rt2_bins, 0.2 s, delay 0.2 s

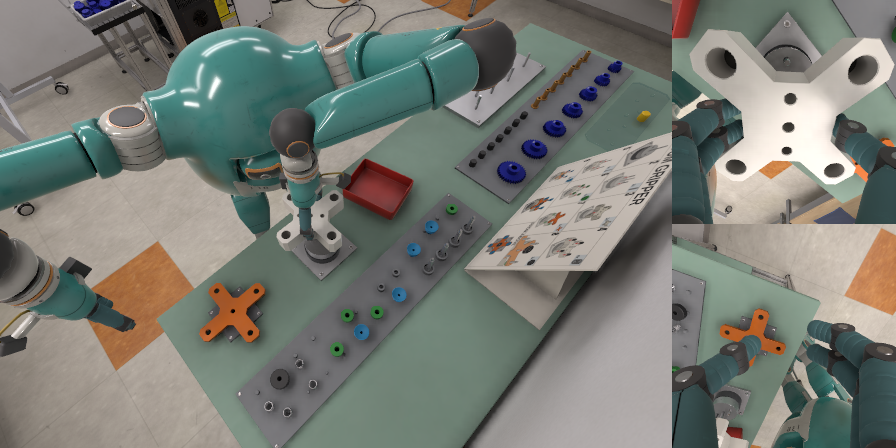R 420 -333 232, 0 1 -100, -73 -68 -1, 39, tips 0 -28 145, 12 28 147, -12 27 147. L 335 33 154, 0 -1 -100, 89 -45 0, 67, tips 0 45 145, 12 -39 146, -12 -38 146. Base. Camera 703 -40 756, -47 16 -87, 40 91 -5

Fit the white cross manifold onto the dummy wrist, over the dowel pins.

0 128 128 128 128 128 128 176 128 128 128 128 128 128 128 128 128 130 131 128 128 129 127 150 128 128 128 128 128 128 128 128 128 128 128 128
